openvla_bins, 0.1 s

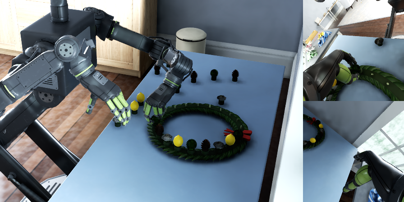R -125 38 1333, -2 87 50, 95 17 -26, 96, tips 15 -12 123, 21 106 124, 4 106 125, -13 107 122, -28 104 102. L 14 62 1733, -2 87 49, 78 -29 55, 28, tips 14 -25 124, 24 -68 125, 6 -68 125, -10 -43 56, -22 -42 51. Base. Camera 1775, 2 -87 -50

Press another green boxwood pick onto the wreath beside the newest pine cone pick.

128 128 128 128 128 128 255 128 128 128 128 128 128 128 128 128 128 128 128 128 128 128 128 130 129 128 128 128 35 128 128 128 128 128 128 128 128 128 128 128 128 128 128 128 128 128 128
